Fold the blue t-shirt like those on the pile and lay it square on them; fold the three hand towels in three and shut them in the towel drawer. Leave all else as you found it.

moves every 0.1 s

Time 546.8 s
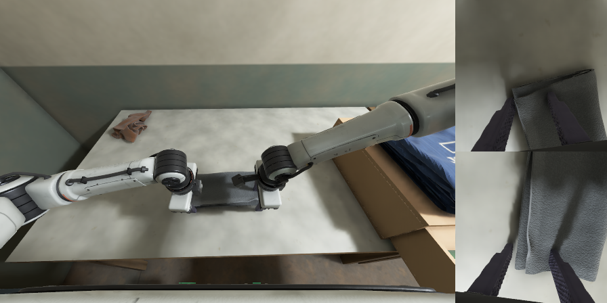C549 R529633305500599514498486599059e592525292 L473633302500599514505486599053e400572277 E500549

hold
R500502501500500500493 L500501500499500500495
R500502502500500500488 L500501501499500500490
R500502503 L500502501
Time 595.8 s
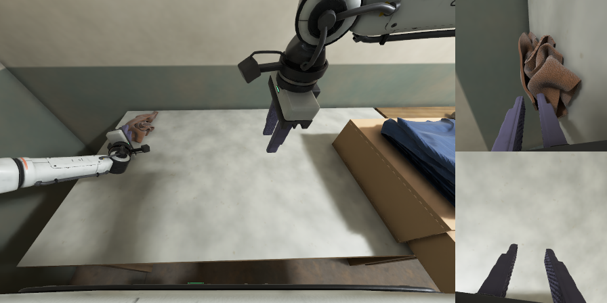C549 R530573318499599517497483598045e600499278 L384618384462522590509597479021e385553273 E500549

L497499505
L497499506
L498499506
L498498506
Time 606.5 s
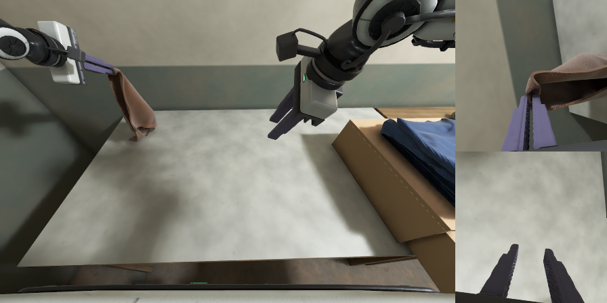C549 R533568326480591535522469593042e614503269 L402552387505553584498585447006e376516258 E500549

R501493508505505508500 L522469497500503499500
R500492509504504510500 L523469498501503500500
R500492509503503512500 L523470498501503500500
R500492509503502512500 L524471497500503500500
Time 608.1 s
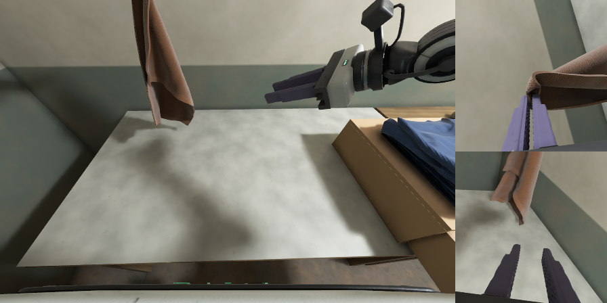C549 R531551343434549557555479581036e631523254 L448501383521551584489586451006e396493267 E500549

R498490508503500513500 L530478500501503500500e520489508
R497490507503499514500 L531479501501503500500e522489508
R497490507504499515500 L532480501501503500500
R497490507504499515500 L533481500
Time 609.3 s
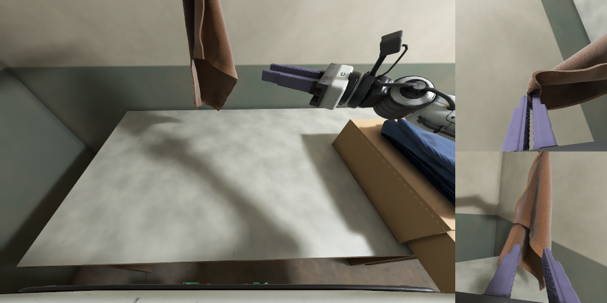C549 R528541350418504557557500582036e632545255 L483482384527550582484587453006e424483275 E500549

hold
L501499500500501500500
hold
hold
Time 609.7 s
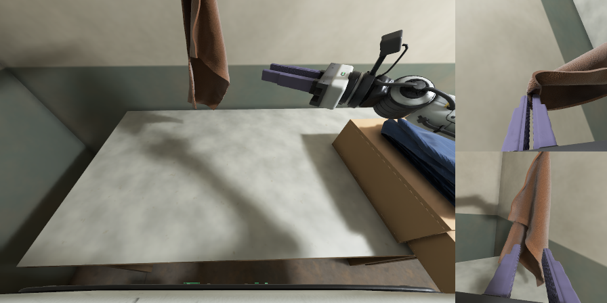C549 R528541350418504557557500582036e632544255 L483482384528550582483587453006e424484275 E500549

E501499
E505484
E513460
E520438
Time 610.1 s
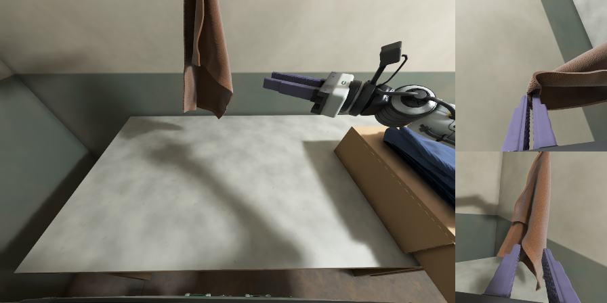C545 R530542349419504559559500581036e633546251 L486483383530550581482587453006e425485276 E501545

E522435
E516453
hold
hold
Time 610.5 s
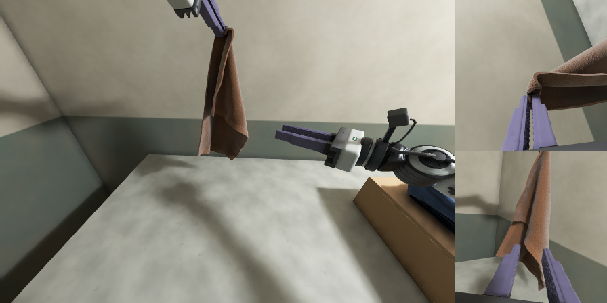C532 R540548345424504565565500576036e634552239 L498489383536550579479587455006e429491281 E506532

hold
hold
hold
hold
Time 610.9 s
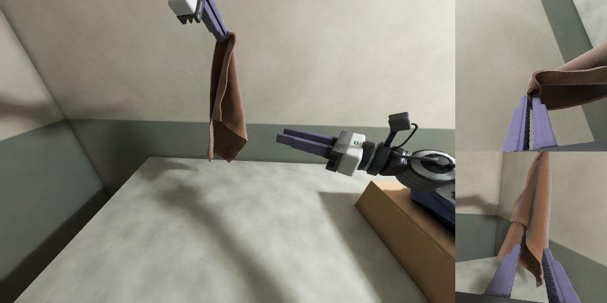C532 R540548344424504565565500576036e634552239 L499489383536550579479587455006e429491281 E506532

hold
hold
hold
hold
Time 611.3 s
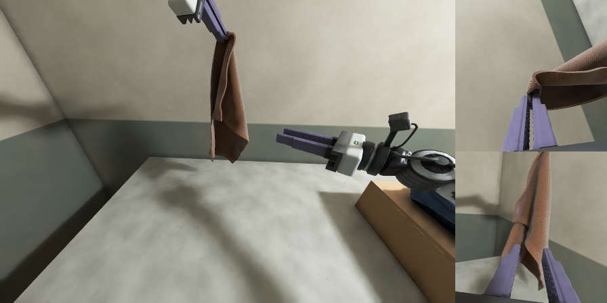C532 R540548344424504565565500576036e634552239 L499489383536550579479587455006e429491281 E506532

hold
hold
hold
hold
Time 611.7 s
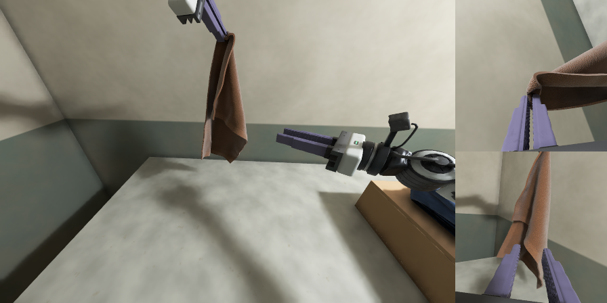C532 R540548344424504565565500576036e634552239 L499489383536550579479587455006e429491281 E506532

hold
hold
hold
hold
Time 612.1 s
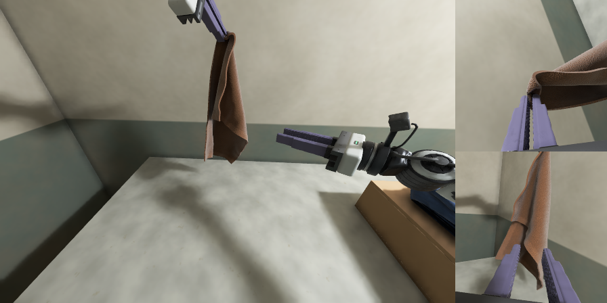C532 R540548344424504565565500576036e634552239 L499489383536550579479587455006e429491281 E506532

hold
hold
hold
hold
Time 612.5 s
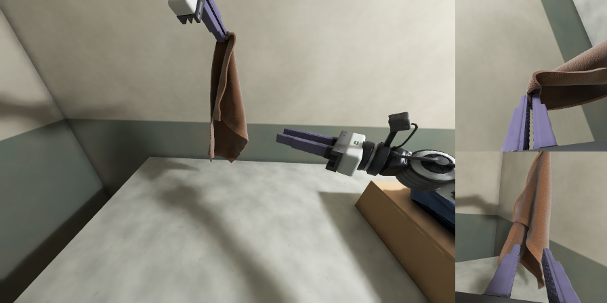C532 R540548344424504565565500576036e634552239 L499489383536550579479587455006e429491281 E506532

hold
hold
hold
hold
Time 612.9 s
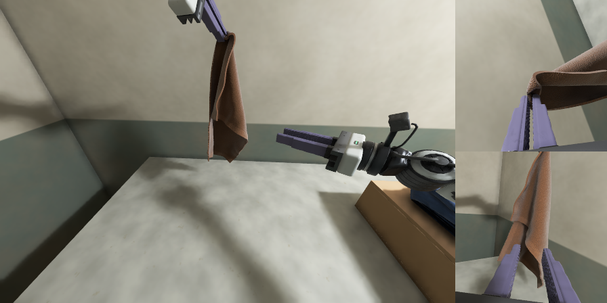C532 R540548344424504565565500576036e634552239 L499489383536550579479587455006e429491281 E506532

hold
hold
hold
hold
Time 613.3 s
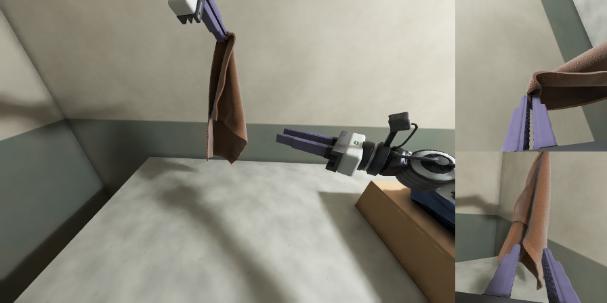C532 R540548344424504565565500576036e634552239 L499489383536550579479587455006e429491281 E506532

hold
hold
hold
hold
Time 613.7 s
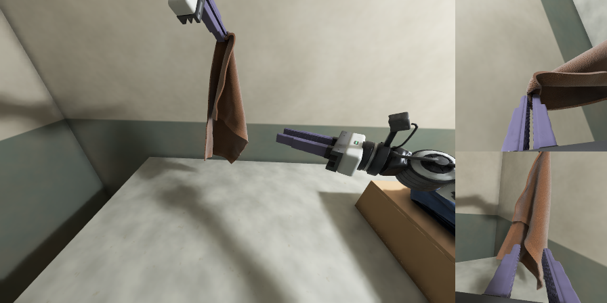C532 R540548344424504565565500576036e634552239 L499489383536550579479587455006e429491281 E506532

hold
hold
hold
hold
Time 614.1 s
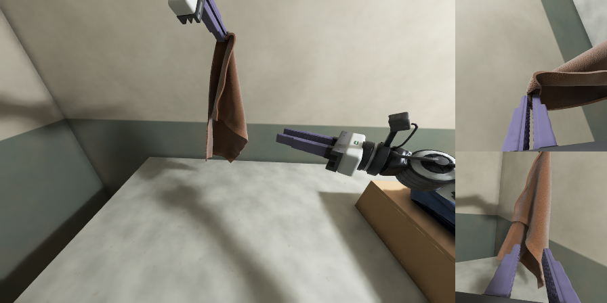C532 R540548344424504565565500576036e634552239 L499489383536550579479587455006e429491281 E506532

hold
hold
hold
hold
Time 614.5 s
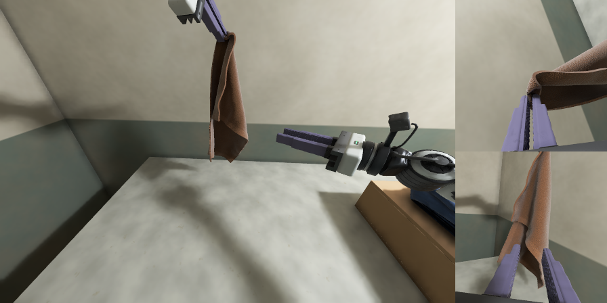C532 R540548344424504565565500576036e634552239 L499489383536550579479587455006e429491281 E506532

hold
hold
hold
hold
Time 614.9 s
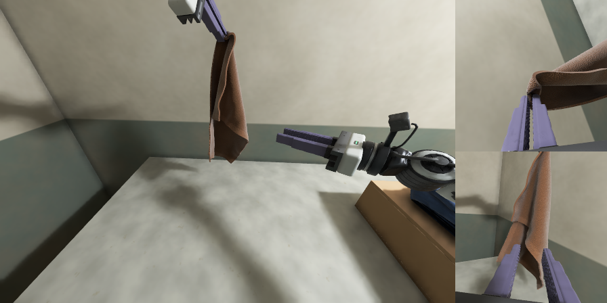C532 R540548344424504565565500576036e634552239 L499489383536550579479587455006e429491281 E506532

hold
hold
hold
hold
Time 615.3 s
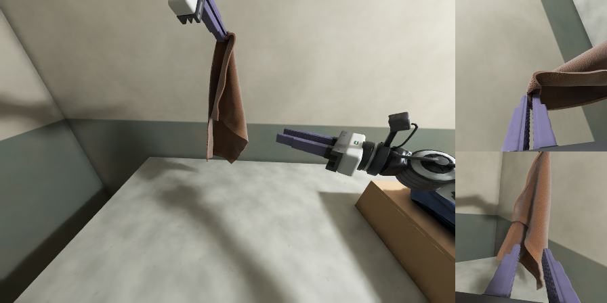C532 R540548344424504565565500576036e634552239 L499489383536550579479587455006e429491281 E506532

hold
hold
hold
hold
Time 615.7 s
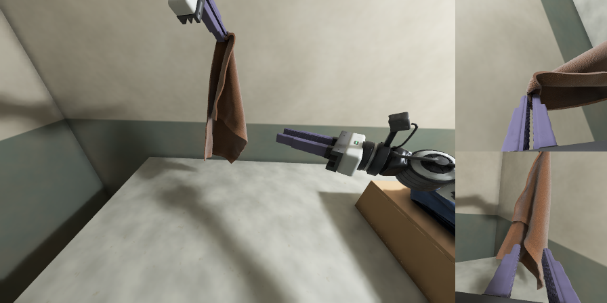C532 R540548344424504565565500576036e634552239 L499489383536550579479587455006e429491281 E506532

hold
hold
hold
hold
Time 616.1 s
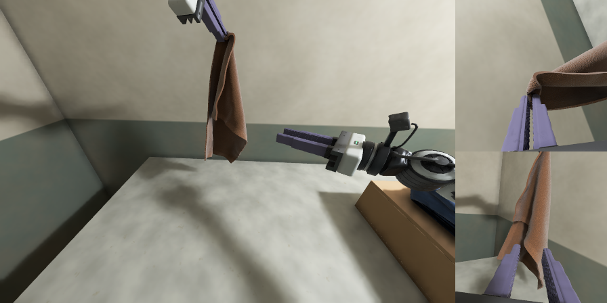C532 R540548344424504565565500576036e634552239 L499489383536550579479587455006e429491281 E506532

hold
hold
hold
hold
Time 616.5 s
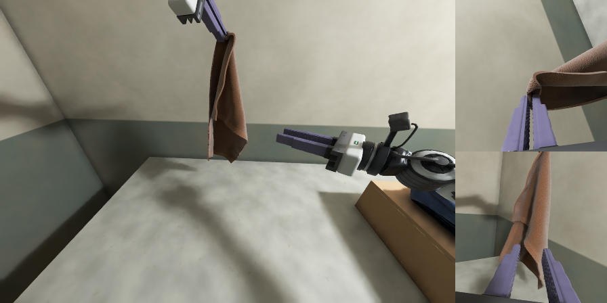C532 R540548344424504565565500576036e634552239 L499489383536550579479587455006e429491281 E506532

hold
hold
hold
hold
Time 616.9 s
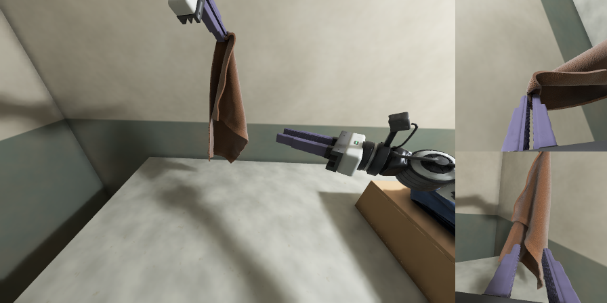C532 R540548344424504565565500576036e634552239 L499489383536550579479587455006e429491281 E506532

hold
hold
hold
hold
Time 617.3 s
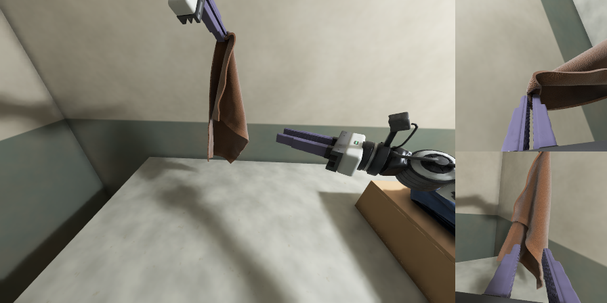C532 R540548344424504565565500576036e634552239 L499489383536550579479587455006e429491281 E506532

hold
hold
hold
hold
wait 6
